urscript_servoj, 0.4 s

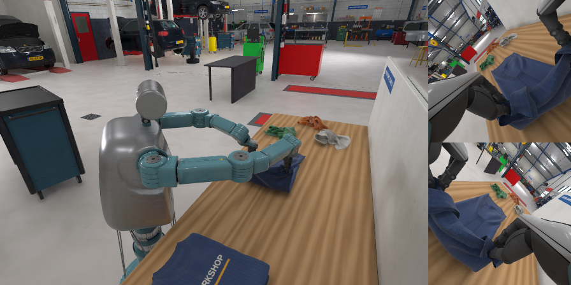R joints 98 19 -87 42 106 -54 -30, 713 -143 968, 5 5 -100, 70 71 7, 2, tips 14 32 125, 21 47 125, 4 50 126. L joints 99 -2 -90 70 50 -103 105, 593 3 967, 5 4 -100, -79 -61 -7, 1, tips 15 -34 125, 21 -50 125, 4 -50 126. Torso joints 261. Base. Camera 48 -977 1623, 29 84 -45, 94 -34 -3
servoj([1.7077, 0.3401, -1.5117, 0.7246, 1.8471, -0.9376, -0.5178]) # right
rq_move(251) # right
set_thumb([0.014, 0.032, 0.125]) # right
set_index([0.021, 0.047, 0.125]) # right
set_middle([0.004, 0.050, 0.126]) # right
servoj([1.7207, -0.0344, -1.5654, 1.2255, 0.8733, -1.7933, 1.8342]) # left
rq_move(253) # left
set_thumb([0.015, -0.034, 0.125]) # left
set_index([0.021, -0.050, 0.125]) # left
set_middle([0.004, -0.050, 0.126]) # left
set_torso([0.261])
set_base([0.000, 0.000, 0.0000])

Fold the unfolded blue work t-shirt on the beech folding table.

servoj([1.7078, 0.3384, -1.5115, 0.7219, 1.8476, -0.9387, -0.5192]) # right
rq_move(255) # right
set_thumb([0.020, 0.075, 0.104]) # right
set_index([0.017, 0.023, 0.111]) # right
set_middle([0.005, 0.036, 0.117]) # right
servoj([1.7207, -0.0341, -1.5649, 1.2247, 0.8738, -1.7928, 1.8331]) # left
rq_move(255) # left
set_thumb([0.021, -0.076, 0.104]) # left
set_index([0.018, -0.024, 0.111]) # left
set_middle([0.005, -0.035, 0.118]) # left
set_base([0.082, 0.076, 0.0031])
